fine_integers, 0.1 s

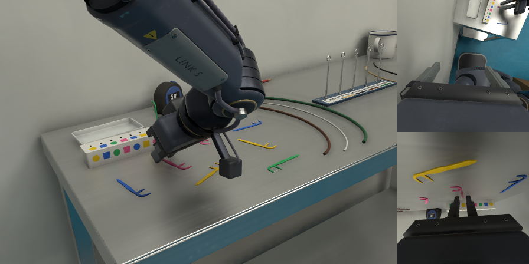R 602 -32 817, -2 74 -67, -100 -2 0, 16. L 289 194 1176, 17 0 -99, 0 -100 0, 110. Camera 290 -514 1089, 58 72 -39, 76 -65 -6
60162,-3214,81653,-17490,17065,7766,1569,28857,19382,117640,-31297,12,-2699,11000

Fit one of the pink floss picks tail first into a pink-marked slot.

60159,-3258,82369,-17491,17058,7757,1569,28869,19372,117637,-31294,14,-2695,11000
